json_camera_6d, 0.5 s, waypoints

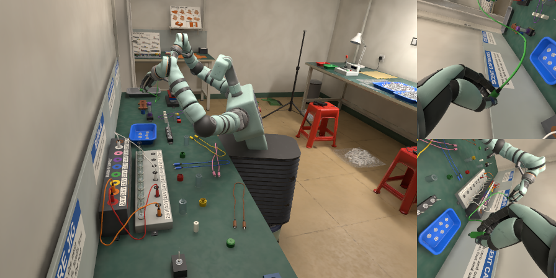R -230 -380 1593, -54 77 34, 8 45 -89, 5, tips 13 30 105, 20 48 105, 5 47 106. L -296 -227 1291, -61 72 34, 36 63 -69, 6, tips 12 -30 104, 21 -49 105, 5 -50 105. Base. Camera 747, 5 -89 -45
{"right": {"position": [-0.230, -0.380, 1.593], "rotation": [0.839, 0.454, 0.298, 0.075, 0.446, -0.892], "gripper": 0.005, "thumb": [0.013, 0.030, 0.105], "index": [0.020, 0.048, 0.105], "middle": [0.005, 0.047, 0.106]}, "left": {"position": [-0.296, -0.227, 1.291], "rotation": [0.709, 0.297, 0.640, 0.359, 0.629, -0.689], "gripper": 0.006, "thumb": [0.012, -0.030, 0.104], "index": [0.021, -0.049, 0.105], "middle": [0.005, -0.050, 0.105]}, "base": [0.000, 0.000, 0.000]}

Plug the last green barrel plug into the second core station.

{"right": {"position": [-0.230, -0.380, 1.591], "rotation": [0.839, 0.455, 0.299, 0.075, 0.448, -0.891], "gripper": 0.000, "thumb": [0.014, 0.043, 0.100], "index": [0.019, 0.042, 0.104], "middle": [0.005, 0.041, 0.102]}, "left": {"position": [-0.295, -0.226, 1.289], "rotation": [0.709, 0.296, 0.640, 0.358, 0.631, -0.688], "gripper": 0.000, "thumb": [0.016, -0.047, 0.098], "index": [0.018, -0.039, 0.101], "middle": [0.005, -0.042, 0.101]}, "base": [-0.040, 0.148, 0.228]}
